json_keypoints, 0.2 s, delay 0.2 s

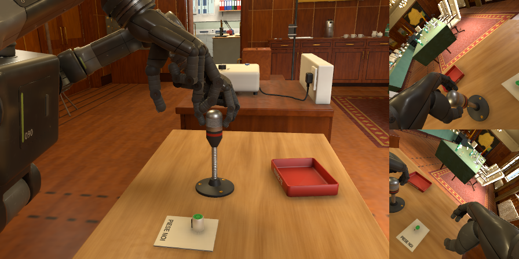R 459 -243 1074, 0 0 -100, 100 0 0, 50, tips 15 15 124, 24 79 125, 6 79 125, -10 40 66, -21 39 60. L 519 -3 975, 0 1 -100, -99 17 0, 39, tips 15 -20 124, 24 -74 126, 7 -74 125, -10 -41 64, -22 -39 58. Base. Camera 486 -734 1187, -2 95 -30, 100 1 -3
{"right": {"points": [459.6, -243.2, 1193.6, 424.5, -243.1, 1073.6, 494.2, -243.1, 1073.5], "thumb": [15.3, 14.7, 124.4], "index": [23.8, 79.5, 125.4], "middle": [6.3, 79.3, 125.3], "ring": [-9.7, 40.1, 66.2], "little": [-21.3, 39.0, 59.9]}, "left": {"points": [519.2, -3.7, 1095.3, 489.8, 2.2, 975.5, 547.9, -7.5, 975.2], "thumb": [14.9, -19.9, 124.3], "index": [23.8, -74.0, 125.6], "middle": [6.5, -73.6, 125.4], "ring": [-9.8, -41.3, 63.8], "little": [-21.6, -39.5, 58.2]}, "base": [0.0, 0.0, 0.000]}

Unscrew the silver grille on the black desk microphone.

{"right": {"points": [459.7, -243.1, 1193.5, 424.5, -243.1, 1073.6, 494.3, -243.1, 1073.4], "thumb": [15.3, 14.6, 124.4], "index": [23.9, 79.5, 125.4], "middle": [6.3, 79.5, 125.4], "ring": [-10.5, 40.2, 66.3], "little": [-21.0, 38.4, 59.9]}, "left": {"points": [519.1, -2.7, 1094.5, 503.1, 22.4, 974.6, 535.6, -26.8, 974.5], "thumb": [15.2, -19.8, 124.9], "index": [23.8, -73.9, 125.6], "middle": [5.9, -74.3, 125.2], "ring": [-9.8, -40.3, 65.4], "little": [-21.5, -39.5, 59.4]}, "base": [-0.1, 0.1, 0.000]}
